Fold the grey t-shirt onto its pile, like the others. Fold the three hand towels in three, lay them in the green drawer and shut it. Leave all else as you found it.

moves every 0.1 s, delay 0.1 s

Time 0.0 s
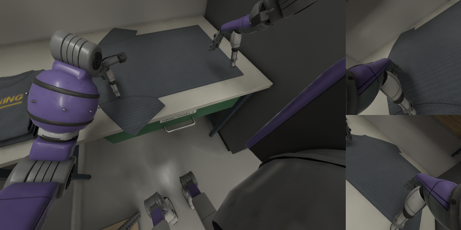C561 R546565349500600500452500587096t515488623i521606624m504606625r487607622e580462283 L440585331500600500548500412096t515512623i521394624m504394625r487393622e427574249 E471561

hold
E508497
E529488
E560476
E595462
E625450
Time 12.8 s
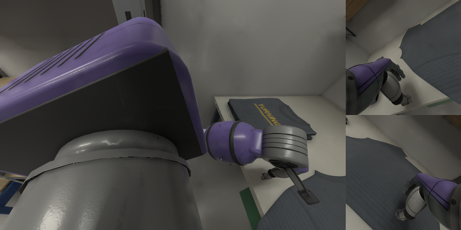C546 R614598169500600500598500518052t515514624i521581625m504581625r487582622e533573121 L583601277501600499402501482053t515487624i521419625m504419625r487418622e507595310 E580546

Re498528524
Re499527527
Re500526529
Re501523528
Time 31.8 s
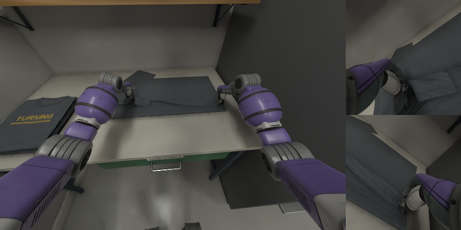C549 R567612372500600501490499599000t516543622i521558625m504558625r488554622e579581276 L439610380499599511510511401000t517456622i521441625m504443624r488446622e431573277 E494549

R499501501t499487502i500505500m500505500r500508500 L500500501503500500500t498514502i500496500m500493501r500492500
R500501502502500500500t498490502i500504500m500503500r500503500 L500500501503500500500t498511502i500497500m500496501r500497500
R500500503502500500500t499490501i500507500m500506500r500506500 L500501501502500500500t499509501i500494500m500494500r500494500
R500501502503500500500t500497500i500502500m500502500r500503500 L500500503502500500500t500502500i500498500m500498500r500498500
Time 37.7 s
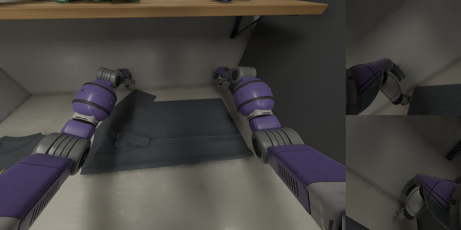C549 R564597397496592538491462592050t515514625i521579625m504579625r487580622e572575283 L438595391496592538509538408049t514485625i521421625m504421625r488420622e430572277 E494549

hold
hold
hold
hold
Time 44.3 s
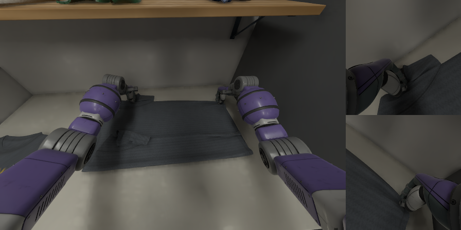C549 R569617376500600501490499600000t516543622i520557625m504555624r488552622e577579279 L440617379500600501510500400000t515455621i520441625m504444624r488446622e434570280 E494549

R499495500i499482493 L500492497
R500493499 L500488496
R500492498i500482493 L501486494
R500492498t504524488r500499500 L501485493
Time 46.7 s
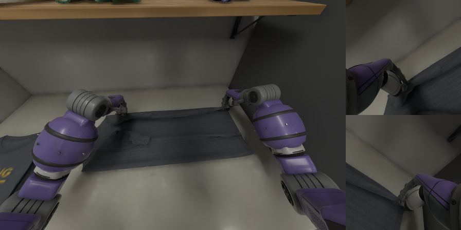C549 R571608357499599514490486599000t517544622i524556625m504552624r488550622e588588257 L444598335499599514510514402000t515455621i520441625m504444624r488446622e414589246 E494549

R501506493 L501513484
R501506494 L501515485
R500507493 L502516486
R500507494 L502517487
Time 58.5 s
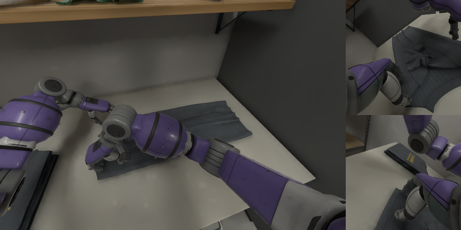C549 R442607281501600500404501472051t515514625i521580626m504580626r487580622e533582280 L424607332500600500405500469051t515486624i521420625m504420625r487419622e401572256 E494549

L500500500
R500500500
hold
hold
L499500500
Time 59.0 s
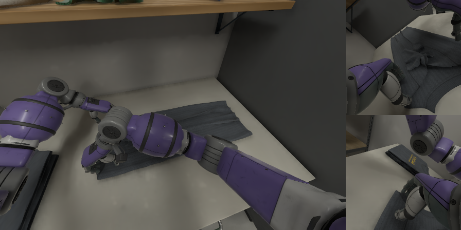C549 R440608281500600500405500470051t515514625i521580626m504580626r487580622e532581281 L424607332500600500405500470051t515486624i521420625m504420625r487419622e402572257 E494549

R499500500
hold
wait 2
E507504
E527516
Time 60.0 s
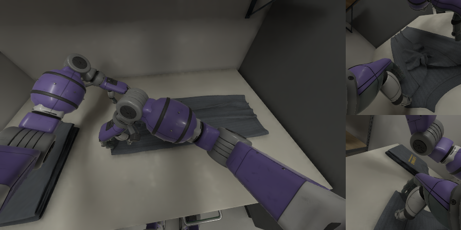C555 R451605292500600500401500488051t515514625i521580626m504580626r487580622e541579276 L444605346500600500401500488051t515486624i521420625m504420625r487419622e409569276 E505555

hold
hold
hold
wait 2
R500508500t500499500i500501500m500501500r500501500e504498503 L501508500t500501500i500499500
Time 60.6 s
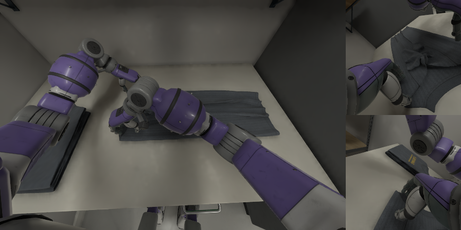C557 R455604296500600500400500494051t515514625i521580626m504580626r487580622e544578274 L452604350500600500400500495051t515486624i521420625m504420625r487419622e412568283 E509557

R500515500e507496504 L501515500m500499500r500499500
R500517501e507496504 L501517500
R500514500t500499500r500501500e505497503 L501514501t500501500i500499500
R500511500e504497502 L501512500
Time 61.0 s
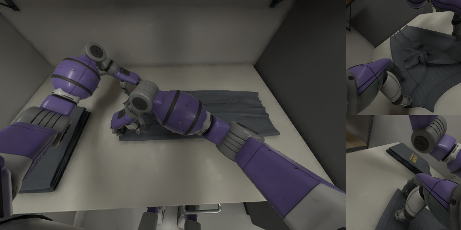C557 R455609296500600500400500494053t515513625i521581626m504581625r487581622e546577275 L452608350500600500400500495053t515487624i521419625m504419625r487419622e413570282 E509557

R500508500e503497502 L501509500
R500506500e502498501 L500506500
R500506500 L500506500
R500504500 L499504500
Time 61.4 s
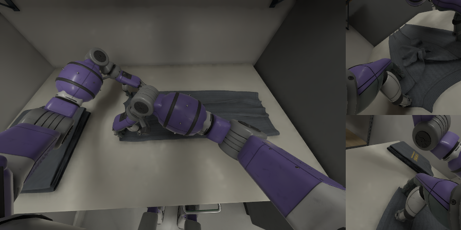C557 R455613296500600500400500494054t515512625i521581626m504581625r487582622e547576276 L453613350500600500400500495054t515488624i521419625m504419625r487418622e414571282 E509557

R500504500 L500504500
Ri500501500
Lm501500500
L499504500
L499504500500500501500
Rt500503500i500498500m500498500r500498500 Lt500498500i500501500m500502500r500502500
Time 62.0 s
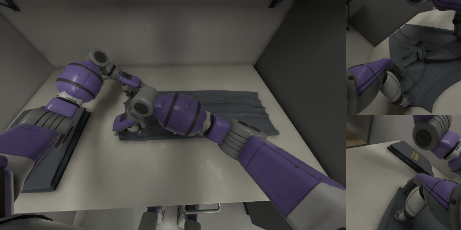C557 R455613296500600500400500494054t515512624i521581625m504581625r487582622e547576276 L453613351501600500400501495053t515488624i521419625m504419625r487418622e414571282 E509557

R502504500t501505500i500497500r500494500 L501503500t501495500i500503500m500501500r500506500
R504504501t501512499i500494499m500496499 L503503500t501488499i500506500m500503500
R506503501t502522497i500488499m500494499r500495500 L504503500t501479497i499512499m500506500r500505500
R505503501t502530493i499484497m500491498r500496500 L504503500t502472493i499517497m500509499r500504500
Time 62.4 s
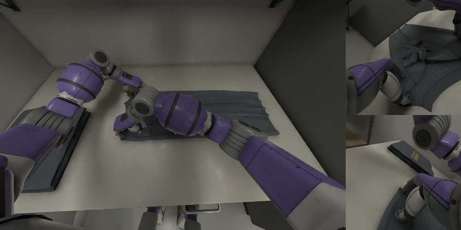C557 R456613297500600500400500494046t515516624i521577625m504578625r487576622e548576276 L454613351501600500400501495043t516480624i521423625m504422625r487423622e414571282 E509557

R504503500t502526493i499485497m500491498r500495500 L503503500i499515497m500509499r500506500
R504503500t501515496i500489498m500491499r500492500 L503503500t501490497i500510498m500507499r500508500
R504501500t500502500i500495500r500492500 L503502500t499502502i500504500m500504500r500508500
R504501500t500497502i500497501m500496501r500493500 L504502500t499506503i500501501m500502501r500506500
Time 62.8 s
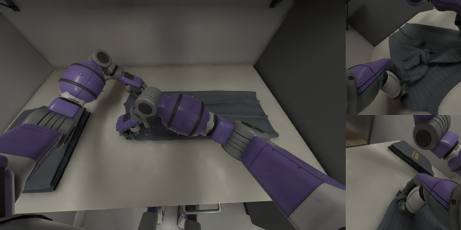C557 R458614296500600500400500494011t516540620i521564623m504568623r487570622e550576275 L455614350500600500400500495007t517457618i520438623m504433623r488431622e415572282 E509557

R504502500t500496502i500498500r500495500 L503502500t499508503i500498501m500500501r500502500
R504502501t500496502i500499500r500496500 L503502500t499513504i501494502m500498502r500499500
R504502501t500496502m500498500r500496500 L504502501i501493502r500498500
R504502501t500498501i500499500 L504502501t499506502i501496502m500499502r500501500
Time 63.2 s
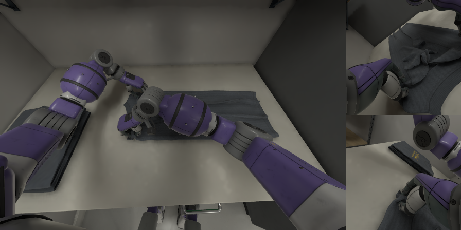C557 R459614297500600500400500494014t515536622i521564624m504566624r487563622e551577275 L456613351500600500400500495017t516468623i521438624m504435624r488434621e416572282 E509557

R504502500t501503500i500496500m500497500 L503503500t500498500i500497501m500498501r500504500
R504503500t501508498i500493499m500496499 L503503500t501489498i500502500m500501500
Rt502515495i500489497m500494498r500499499 Lt502481494i499506498m500503499r500503500
R503503501t503518493i500487496m500492498r500497499 L502503500t502475491i499511497m500505499r500502500
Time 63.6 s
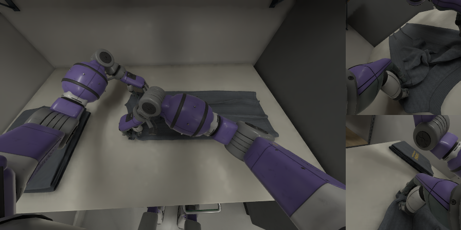C557 R460614297500600500400500494010t515538622i521562624m504563624r487561622e552577275 L458613351500600500400500495014t516466623i521438624m504436624r488437622e416572283 E509557

Rt503519492i500487495 L502502500t502478490i499511496m500506498r500502500
R502502500m501493498 Li500510497m500505499
R502502500t503516494i499487496r500498500 Lt502484493r500502500
Rt502514494i499488496 Lt501485493
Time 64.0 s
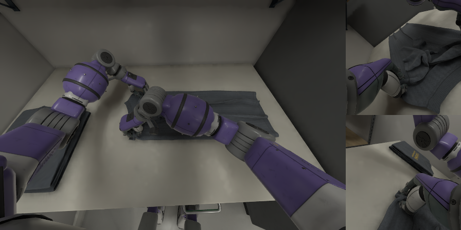C557 R460614297500600500400500494006t515540621i522561624m504561624r487559621e553577275 L458614351500600500400500495001t517456620i520441623m504439623r488439621e417572283 E509557

Rt502513495m500494498r500498500 Lt501487494i500510497m500504499r500502500
Rt503517493i499486495m500493498r500498500 Lt501484493i499512497m500505499r500502500
hold
Rt503520491i499484494m500492497r500498500 L501502500t502481491i499513495m500506498r500502500
R502503500t503521490i499483494m500492497 Lt502479490i500514495m500506498r500502500
Lm500506498r500502500
Rt503522490m500492497
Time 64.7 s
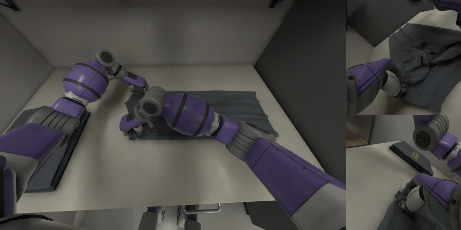C557 R461614297500600500400500494005t515540622i521560625m504560624r487557622e553577275 L458613351500600500400500495000t517457621i520442624m504441624r488443621e417572283 E509557

L500503500t502479490m501506498r500501500
Ri499483493m501491497r500498500 Li499515494m501507497r500501500
Lt502478489
Rt503523490
Ri498482493
hold
Rt503523489m500490496
Rr501498499
hold
Ri498481493
hold
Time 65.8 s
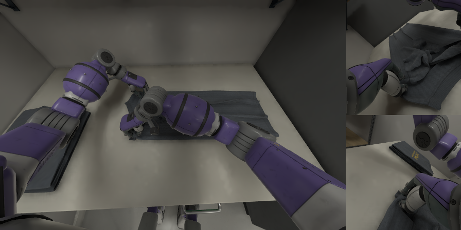C557 R461613297499600500400499494004t516540622i522560625m504559625r488555622e553577275 L458613351500600500400500495000t517456622i521441624m504441624r488444621e417572283 E509557

Rt503524489
Rr500498500
R499503500m500490496 L498502500
R492501500 L491500500
R484498500i498481492 L483498499
R478496499t503525488m501490496 L477496499i499516494
R476495498r500499500e482490509 L477494499
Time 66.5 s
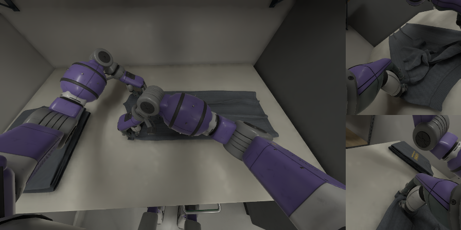C557 R458613297500600500400500494004t515540623i521560626m504558625r488554622e550576275 L455613350500600500400500495000t517456622i521441624m504442624r488444621e415572282 E509557

R477495498e484485512 L477494499r500501500
R478495499e485483512 L477495499
R475495499500500503500e485486509 L474496499
R473496499500500506500e486488507 L472497498
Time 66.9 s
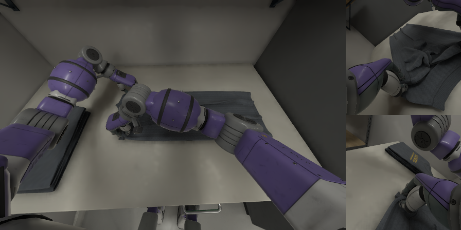C557 R448611296500600500400500494004t515540623i520560626m505558625r488553622e543571280 L446610350500600500400500495000t517456622i521441625m505442624r488445622e411569281 E509557

R470497498499500507500e486487507 L470498498
R470497498500500508500i500480492e484486507 L469497498
R471498498500500508500e484493502 L469497499
R475498499500500507500t503526488r500499500e485500497 L473497499
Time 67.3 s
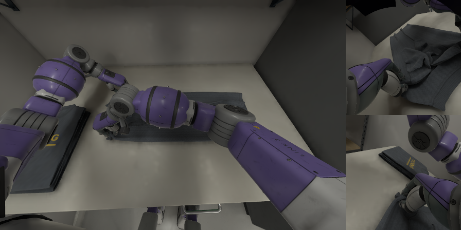C557 R436609295492600499401492494004t515540623i521560626m505558625r488553622e536565283 L434609349500600500400500495000t517456622i521441625m505442624r488445621e406567279 E509557

R481497499499501507500m500490495e490502497 L480497499
R488495499500501507500e498500500 L488496499500500499500
R498493500500500505500e505496503 L497493500501500497500
R506490500m500489495e510492506 L504490499502500494500
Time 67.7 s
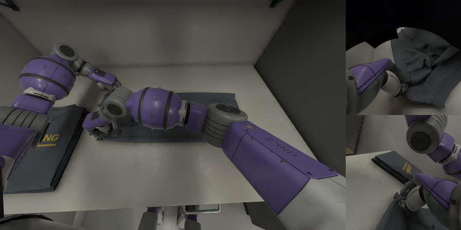C557 R428608295482598499402482495003t516540623i525558626m505558626r488552622e532565282 L425608349501600500400501495000t517456622i521441625m505442624r488445621e404564279 E509557

R514485500r500499499 L512485500503501492500
R519481500 L517482500503501492500
R524477501e526487510 L523477500504500492500
R527476501e528478513 L526476500503500492500t502478489
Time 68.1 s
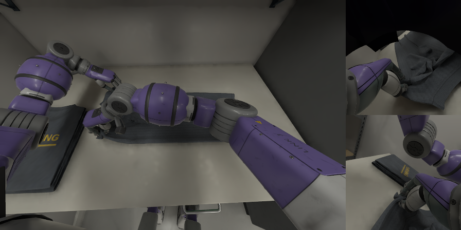C557 R432602295480598499402480495003t516540623i525558626m504558626r488552622e538562285 L430602349510599504401511496000t517456622i521441625m505442624r488445621e403565278 E509557

R529474501e531478512 L527474500503501491500
R529473501e529483507 L528474501503501491500
R529474501e528487504 L527475501503500491500
R527476501 L525476501503500492500i499517493
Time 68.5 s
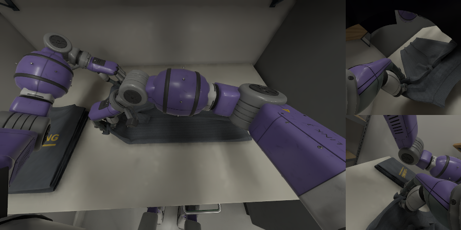C557 R444592295480598499402480495003t516540623i525558626m504558626r488552621e550554289 L441591349522597508403522497000t517456622i521441625m505442624r488445621e404566277 E509557

R525479501499500501500 L523479500503501491500
R524478501499500503500 L523479500504502491500
R523479501500500503500 L522480500503502491500m500507497
R523479501500500503500 L521480500503501492500
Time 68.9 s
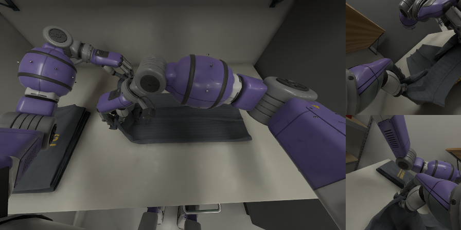C557 R454582296478598499403478495003t516540623i525558626m504558626r488552621e561550289 L451582349534593513406534499000t517456622i521441625m505442624r488445621e407568278 E509557

R522480501499499503500e522500494 L521480500503501491500
R523480501499499504500 L521480501503501491500t502478489
R523481500499500503500 L522480501503502491500
R524480500500500503500 L522481500503502491500
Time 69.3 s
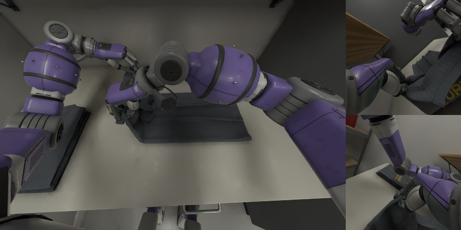C557 R464574296473596498404473495003t516540623i525558626m504558626r488552621e570550287 L460574350545588516411545503000t517456622i521441625m504442624r488445621e410570280 E509557

R523480500500500503500 L522481500503502491500
R523481501499500503500 L521481500503501492500
R523480501499500504500t503526488 L521481501503501492500
R523480501500500504500i495481492 L521482501503501491500
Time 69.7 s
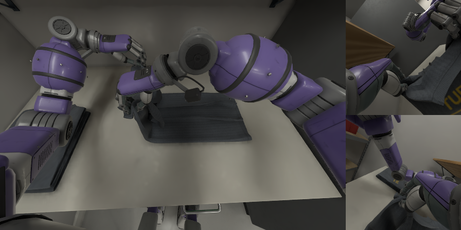C557 R473566296469595498405469495003t516541623i525558626m504558626r488552621e580548284 L470565350555581518417555507000t517455622i521440625m504442624r488445621e414571282 E509557

R523481501500500503500 L522481500503502491500
R523481500499499503500r500499500 L522481500503502491500
R523481500499499503500 L522481501503502491500
R521483501499500503500 L520484500503501492500
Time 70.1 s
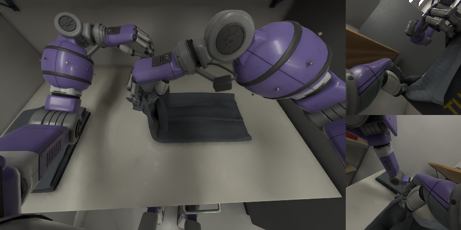C557 R482557296464593498407464495003t514541623i520559626m504558626r488552621e588546279 L479557350565573520424565511000t517455621i521440625m504442624r488445621e420573284 E509557

R513490501 L512490500
R505496500500500501500
hold
hold
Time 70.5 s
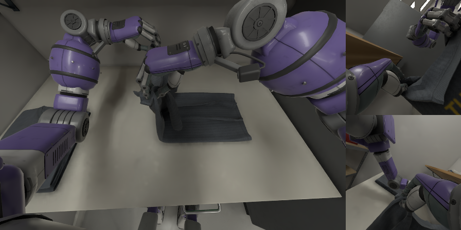C557 R488553296461592498408461495003t514541623i520559626m504558626r487551621e592546277 L485552350570568521429569514000t517455621i521440625m504442624r488445621e423573285 E509557

hold
hold
hold
hold
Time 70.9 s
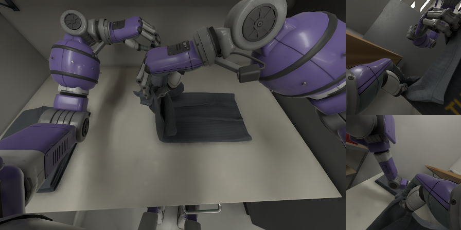C557 R488553296461592498408461495003t514541623i520559626m504558626r487551621e592546277 L484552350570568521429569514000t517455621i521440625m504442624r488445621e423573285 E509557

hold
hold
hold
hold
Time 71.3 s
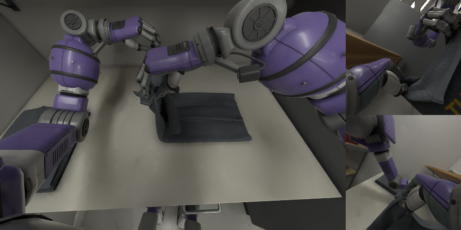C557 R488553296461592498408461495003t514541623i520559626m504558626r487551621e592546277 L484553350570568521429569514000t517455621i521440625m504442624r488445621e423573285 E509557

hold
hold
hold
hold
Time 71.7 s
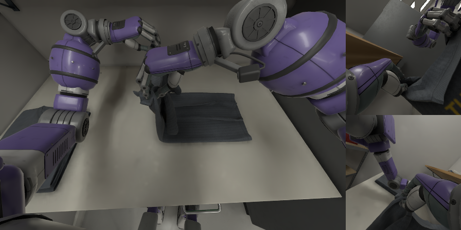C557 R488553296461592498408461495003t514541623i520559626m504558626r487551621e592546277 L484553350570568521429569514000t517455621i521440625m504442624r488445621e423573285 E509557

hold
hold
R508500500500500498500 L509501500501500500500
R517501500500500496500 L518501500502500500500
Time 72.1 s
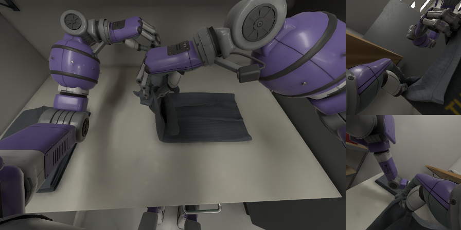C557 R488553296461592498408461495003t514541623i520559626m504558626r487551621e592546277 L484553350570568521429569514000t517455621i521440625m504442624r488445621e423573285 E509557

R522502500500500496500e514492491 L523502499502500500500
R523503500500500496500 L523503499502500500500
R522503500500500495500 L522504500503500500500
R521504500500500495500 L523505500
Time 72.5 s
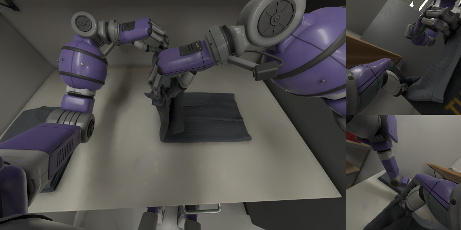C557 R496554297466594498406466495003t514541623i520559626m504558626r487551621e597543273 L492553350570567523429569515000t517455621i521440625m504442624r488445621e427575286 E509557

R522506500500500494500 L523506500502499502500
R523508500500500494500 L524508499502499504500
R522511500501500494500 L524510500502498505500
R523515500501500494500 L525514500502498506500
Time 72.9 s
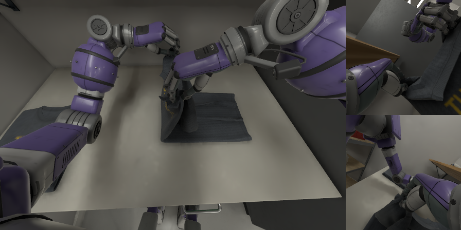C557 R505556297474596498404474495003t514541623i520559626m504558626r487551621e602542269 L502556350568568526427566517000t517455621i521440625m504442624r488445621e432576286 E509557

R523518500500500494500 L525517500502498506500
R523520500500500494500 L525520500502498506500
R523522501500500494500 L525521500502498505500
R523523501500500493500i500480492 L525523499502498506500
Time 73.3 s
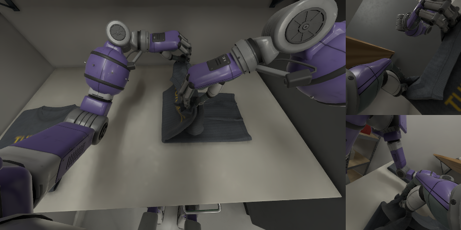C557 R515563297481598499402481495003t514541623i520559626m504558626r487551621e606543264 L512563351562573529421559517000t517455622i521440625m504442624r488445621e436578287 E509557

R523524500500500493500 L525524499502498506500
R522524500500500494500 L524524500502498506500
R522524500500500494500t504527487m501489495e509500487 L523524500502498505500
R522524501501500494500 L524524500502497505500
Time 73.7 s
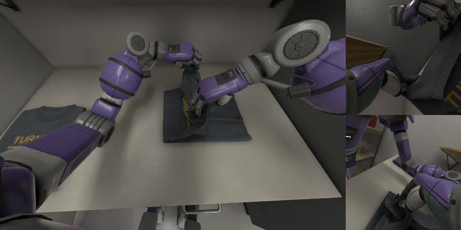C557 R525573297490600499401490495003t514540623i520558626m504557626r487551621e610545258 L522573351554577533416552516000t517455622i521440625m504442624r488445621e441579286 E509557

R521522501501500494500 L523522500502497506500
R520521500500500494500 L522520500501498506500
R519520500500501494500i500480492 L521519500501497506500e508498503
R519519500500501494500 L521518500500496506500e504495505
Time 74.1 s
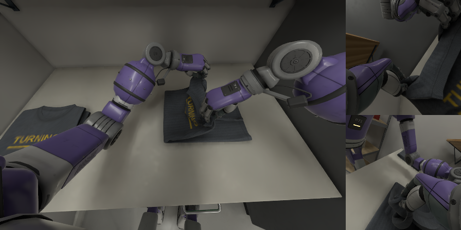C557 R534582297498600500400498494003t514540623i520558626m504557625r487551621e613545254 L531582351547581536412545514000t517455622i521440625m504442624r488445621e447581286 E509557

R518518500500502495500r500499500 L520517500500496506500e503493507
R518517501500502495500 L520517500500496505500e505493507
R518518501500502495500 L520518500500496505500e510496505
R518518500500501495500t503528486 L520517500500496506500
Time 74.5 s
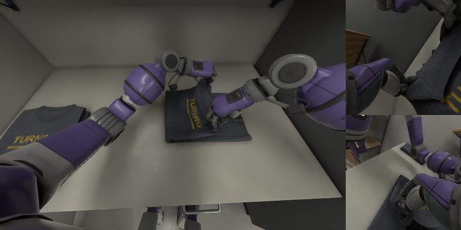C557 R542590297506600499400506497003t516540623i525557626m505557626r487551622e615545250 L539590351538584538408537509000t517455622i521440625m504442624r488445621e449578288 E509557

R517517500500501495500m500489495 L519517500499496506500
R517517500501502495500 L519517500499495505500
R516517500500502495500 L519517500500495505500
R516517500500501495500 L519516500500496506500
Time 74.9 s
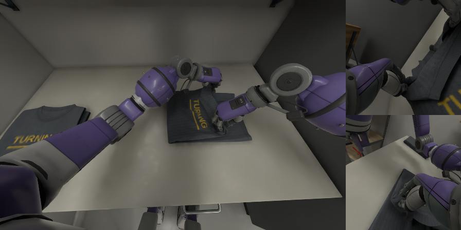C557 R549597297513599500401513499002t516540623i525557626m504557626r487550622e616546246 L547597351529587539405530503000t517455622i521440625m504442624r488445621e456578289 E509557

R516517501500501495500 L518516500500496506500
R514516501500502496500t503529486 L516515500500496506500
R509510500500501497500 L510510499
Rr500499500
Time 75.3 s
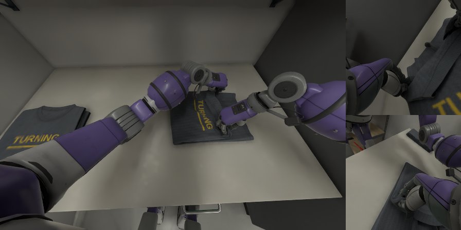C557 R556604297519598499402519501002t516539624i525557626m504556625r487550622e617547244 L554604351519589541403522497000t517455622i521440625m504442624r488445621e464577288 E509557

Ri495481492
L500500500
hold
Ri498480491
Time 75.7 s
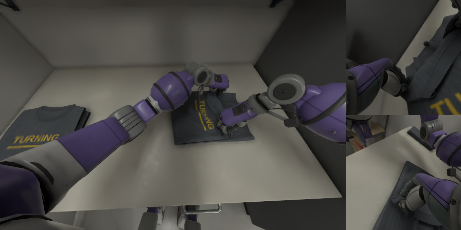C557 R557605297520598499402520501002t514539624i521557626m504556625r487550622e617547244 L555605351518589541402521497000t517455622i521440625m504442624r488445621e465576288 E509557

hold
hold
hold
R502503499 L502503501500500499500
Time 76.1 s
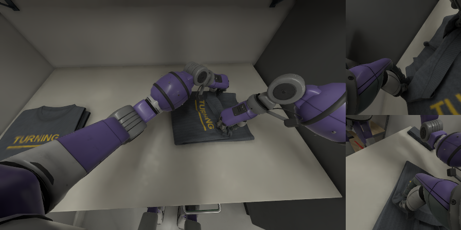C557 R557605297520598499402520501002t513539623i516557626m504556625r487549622e617547244 L555605351518589541402521497000t517455622i521440625m504442624r488445621e465576288 E509557

R504506497 L504505502500501498500
R506508496 L506507503500501497500
R506507496 L505505503500501497500
R505505497 L503504501
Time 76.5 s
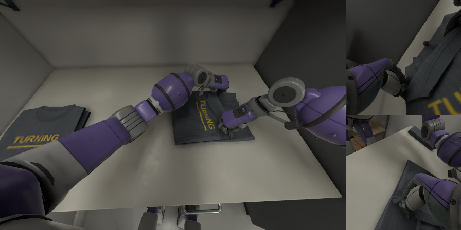C557 R558607296520598499402520501002t513539623i516557626m504556625r487549622e617547243 L557607352521589541403524498000t517455622i521440625m504442624r488445621e466576288 E509557

hold
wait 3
L500500501500500499500t501481491i499516494m500506498
R500501500500500499500t505522491i504484494m501493497r500502500 L501501501t501484493i499514495m500505498
Rt503507498i504494498m500500499r500507500 L501501500500501499500t500490496i499511497m500503499r500499500
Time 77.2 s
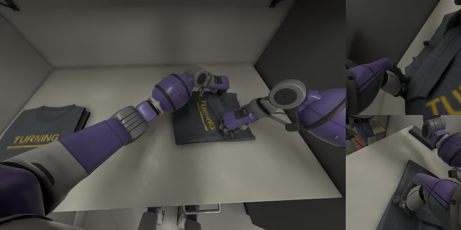C557 R559608296520598499402520501002t513539623i516557626m504556625r487549622e618547242 L557607352522589540403525498000t517456622i521440625m504442624r488445621e467577288 E509557

R501501500t502498500i503500499m500502500r500508500 L501500500501501499500t499502500i500504499m500499500r500496500
R502501500500501499500t500492500i501506499m500507500r500508500 L501500500t498512502i500498500m500496501r500492500
R502501500t501496500i501502499m500503500 L502501500500500499500t498511502i501499500m500498501r500495500
R502500500500500499500t501492500i501507500m500508500r500510500 L503501500t498516502i501492500m500493500r500492500
